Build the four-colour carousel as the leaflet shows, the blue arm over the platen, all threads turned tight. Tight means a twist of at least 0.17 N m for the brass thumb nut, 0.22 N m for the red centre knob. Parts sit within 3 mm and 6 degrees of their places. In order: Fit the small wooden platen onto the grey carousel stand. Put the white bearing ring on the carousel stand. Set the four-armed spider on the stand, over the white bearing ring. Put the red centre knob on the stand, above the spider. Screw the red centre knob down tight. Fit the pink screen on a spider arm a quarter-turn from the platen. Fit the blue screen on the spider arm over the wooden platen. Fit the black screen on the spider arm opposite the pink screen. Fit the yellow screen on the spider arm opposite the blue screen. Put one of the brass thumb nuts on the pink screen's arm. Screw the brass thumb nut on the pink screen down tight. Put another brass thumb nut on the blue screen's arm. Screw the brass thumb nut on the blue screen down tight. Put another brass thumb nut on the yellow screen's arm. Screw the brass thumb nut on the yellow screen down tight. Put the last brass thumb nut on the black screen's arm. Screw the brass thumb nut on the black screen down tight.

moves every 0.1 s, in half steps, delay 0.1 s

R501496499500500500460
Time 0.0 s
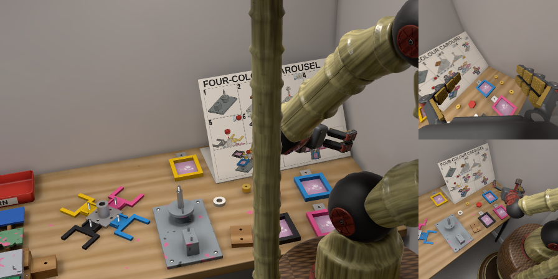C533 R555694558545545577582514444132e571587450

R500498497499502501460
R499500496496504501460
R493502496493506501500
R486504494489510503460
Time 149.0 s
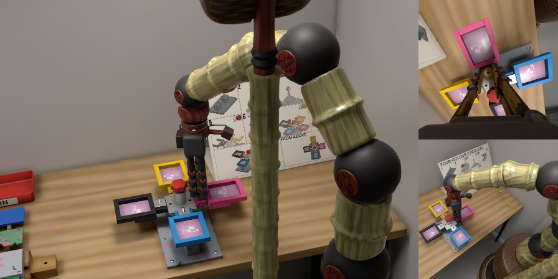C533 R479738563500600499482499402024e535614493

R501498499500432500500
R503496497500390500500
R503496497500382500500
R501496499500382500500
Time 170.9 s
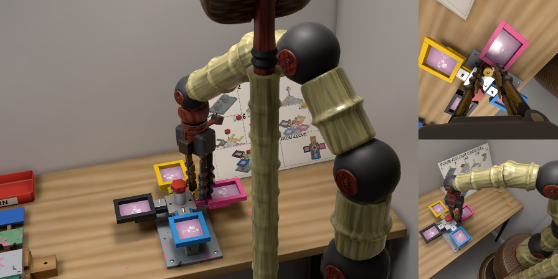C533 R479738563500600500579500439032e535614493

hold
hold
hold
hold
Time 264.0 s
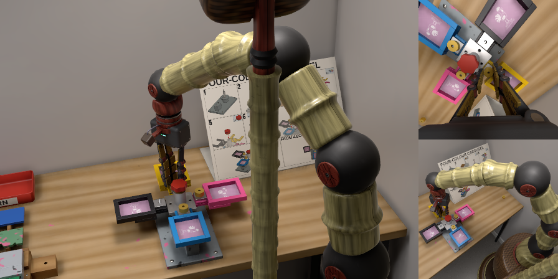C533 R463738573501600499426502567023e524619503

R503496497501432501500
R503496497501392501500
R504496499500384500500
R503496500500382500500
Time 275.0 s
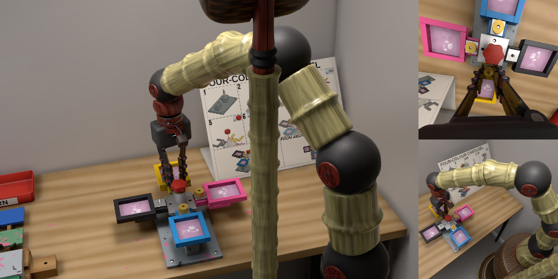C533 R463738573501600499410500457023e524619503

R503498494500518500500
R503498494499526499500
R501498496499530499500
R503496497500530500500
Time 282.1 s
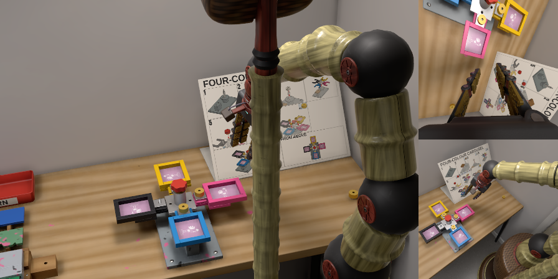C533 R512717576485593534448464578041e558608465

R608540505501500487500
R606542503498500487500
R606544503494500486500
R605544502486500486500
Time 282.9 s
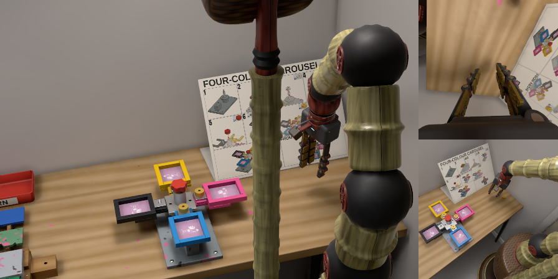C533 R557736578498598520443483580041e558609478

R595550501475498497500
R583548501482500499500
R566542501490500499500
R542532500496498499500
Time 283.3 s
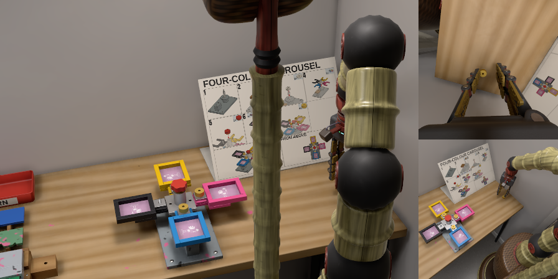C533 R577747579499600501442498581041e563614496

R521522498
R507510499500500497500
hold
R499498499
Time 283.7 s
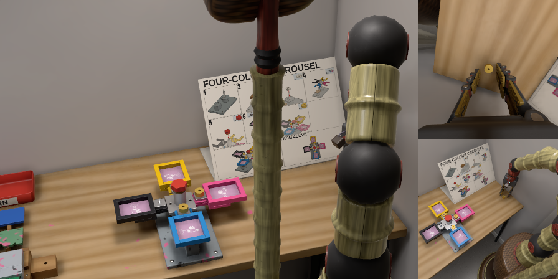C533 R583753579499600499441500581041e566616501

hold
hold
hold
R499498499
R497498500
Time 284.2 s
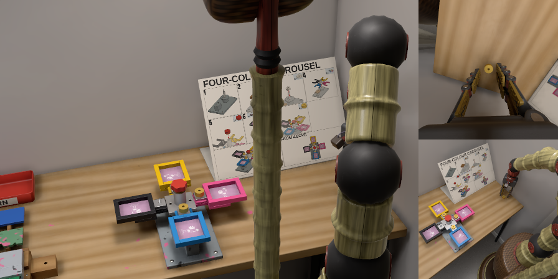C533 R583753579500600499441501581041e566616501

hold
hold
hold
R500502497
R500506497
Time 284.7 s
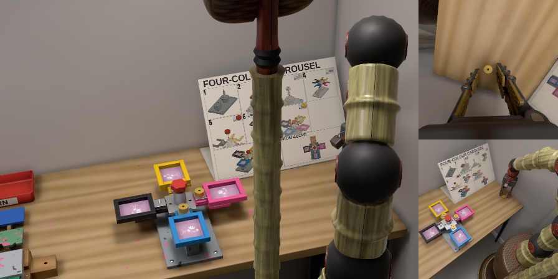C533 R582753579500600499441501581041e566616501

R500514497
R499518499501500501500
R497516497
R500508497
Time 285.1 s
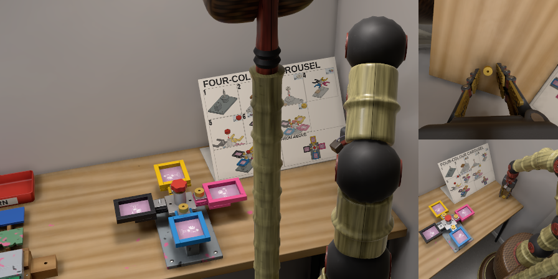C533 R582757579499600499441500581041e566617503

hold
hold
R500498497500500500474
hold
hold
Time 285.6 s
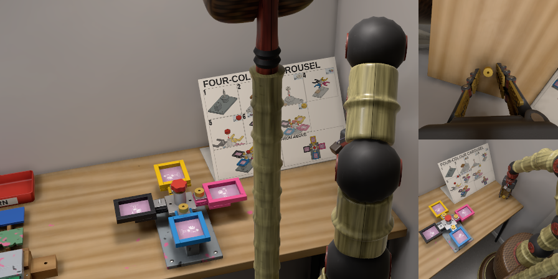C533 R582758579499600499441500581041e566617504

hold
hold
hold
hold
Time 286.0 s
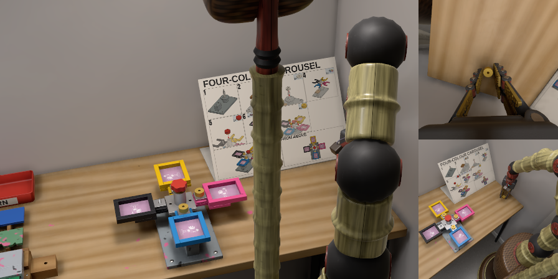C533 R582758579499600499441500581024e566617504

hold
hold
hold
R496486499500500500490
R489476497
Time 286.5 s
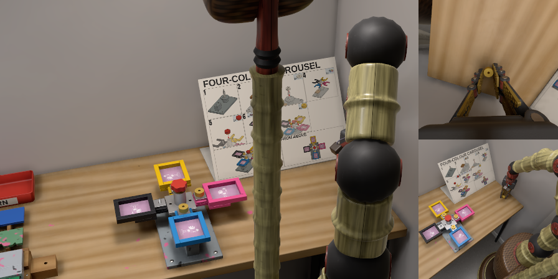C533 R582758579499600499441500581023e566617504

R470466493503496500500
R449458489506494500500
R426450486513492498500
R411450485518490498500
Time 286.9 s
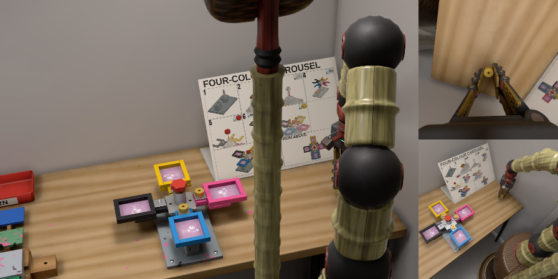C533 R574750578500600503439498579022e563614497

R404452484524490501500
R404456484527490504500
R405458485527488507500
R405458485526488508500
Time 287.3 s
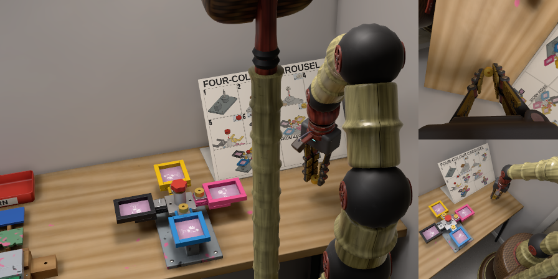C533 R553741574500598522433484572022e557610478

R402458485521488510500
R398458484514488511500
R398460484507488510500
R397462482500486508500
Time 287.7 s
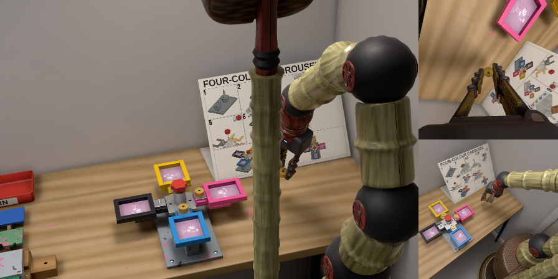C533 R531732571492593535428470563022e558609464

R397464482497486509500
R395464481497486509500
R395464481496486507500
R397468480493486504500
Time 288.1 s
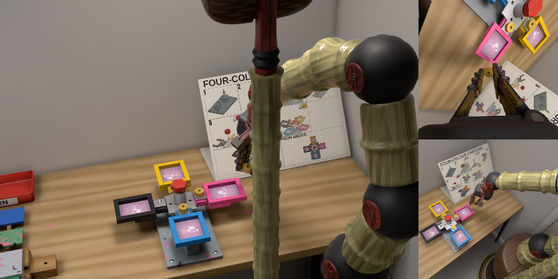C533 R508725567485593533424468556022e559608463

R397472480486488500500
R397476482480488494500
R399480482476488490500
R401484481474488486500
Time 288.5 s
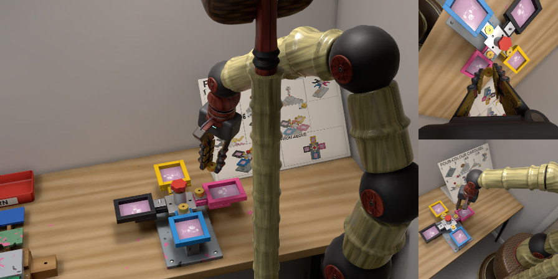C533 R485719563486597521418477552022e553607471

R402492480476488485500
R404500481479488485500
R411516482483490489500
R422530485489492492500
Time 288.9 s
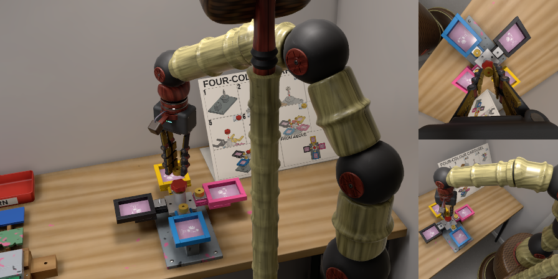C533 R464719559497600504412496547022e537610486

R448546488493494496500
R470552493497496500500
R491542497500498503500
R501528499
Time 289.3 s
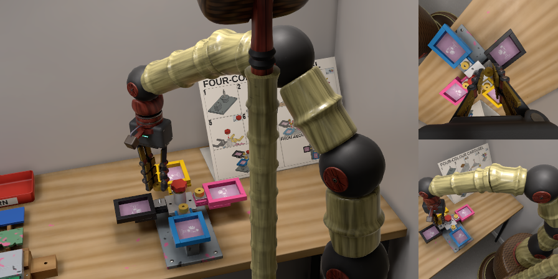C533 R453729557501600499410501543022e525615494

R503514500
R501506499
R501502499
hold
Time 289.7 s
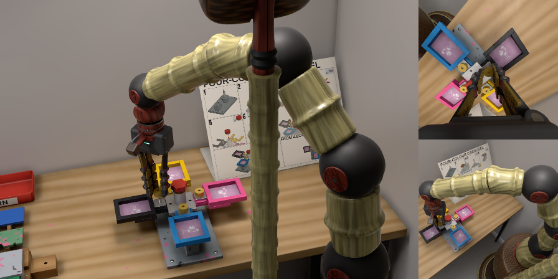C533 R453733557500600499410500543022e524616495

hold
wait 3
R504496499
hold
hold
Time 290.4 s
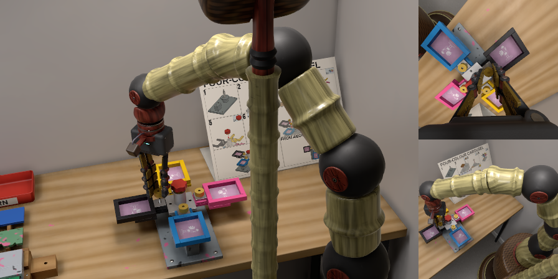C533 R453733557500600499410500543022e524616495

R503496497
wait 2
R501500499
R501506499
R501508499
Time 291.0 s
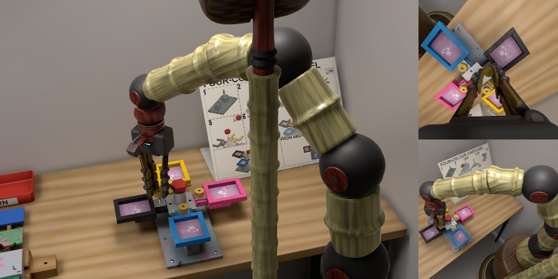C533 R453734557500600499410500543022e524616495

R503506497
R503506497
R503506497
R501508499
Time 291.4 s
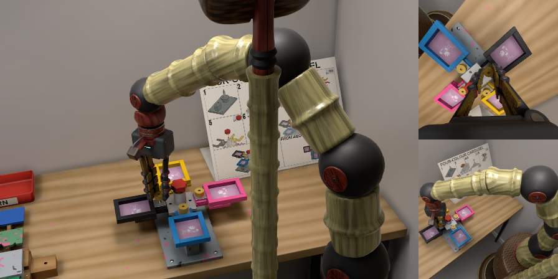C533 R453736557500600499410500543022e523617496

R501506499
R501506499
R503506497
R503496497
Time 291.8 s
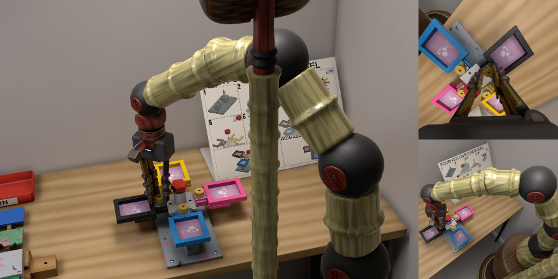C533 R453738557500600499410500543022e522618496

hold
hold
hold
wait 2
R500496497499542499500
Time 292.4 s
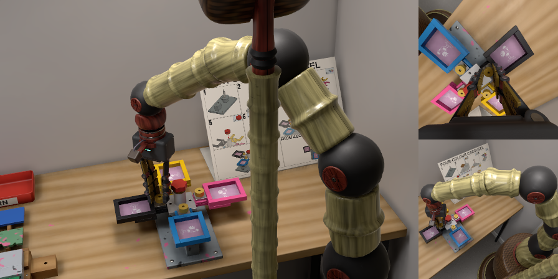C533 R453738557500600499410500543022e523617496

R500498497499584499500
R500498497500598500500
R500498497500600500500
R500498497500600500500
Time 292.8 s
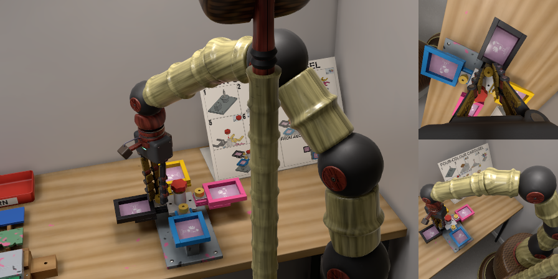C533 R453738557500600499441501581022e522618496

R500498497500600500510
R500498497500600500500
R500498497499586499500
R500498497500510500500
